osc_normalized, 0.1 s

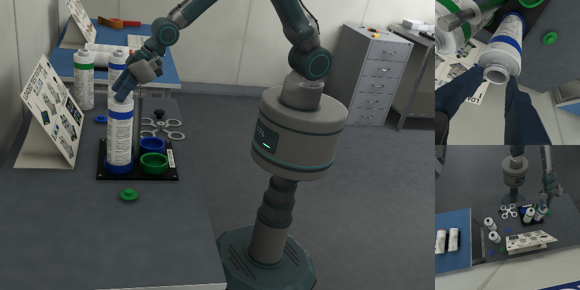R 722 -70 1048, 52 -5 -85, 10 99 1, 45. Base. Camera 1097 1118 1584, -48 -74 -48, -87 47 15

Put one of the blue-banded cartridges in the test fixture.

[0.000, -0.002, -0.016, 0.000, 0.000, 0.000, 0.21, 0.000, 0.000, 0.000]
